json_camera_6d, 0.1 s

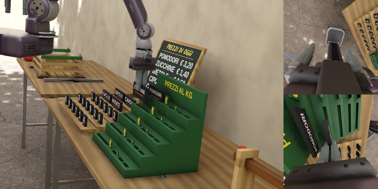R -6 -29 1570, -9 97 23, -92 1 -39, 9. L -613 -406 1932, -9 97 22, 92 17 -34, 94. Base. Camera 545, 9 -97 -22
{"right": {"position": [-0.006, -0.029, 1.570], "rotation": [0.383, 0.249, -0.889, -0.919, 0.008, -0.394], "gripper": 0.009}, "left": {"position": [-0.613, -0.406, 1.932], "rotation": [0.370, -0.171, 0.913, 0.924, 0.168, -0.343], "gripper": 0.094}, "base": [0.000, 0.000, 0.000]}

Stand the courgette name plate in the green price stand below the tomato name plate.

{"right": {"position": [0.008, -0.010, 1.545], "rotation": [0.384, 0.241, -0.891, -0.919, 0.008, -0.394], "gripper": 0.000}, "left": {"position": [-0.613, -0.406, 1.932], "rotation": [0.369, -0.171, 0.913, 0.924, 0.168, -0.343], "gripper": 0.094}, "base": [0.000, 0.000, 0.000]}
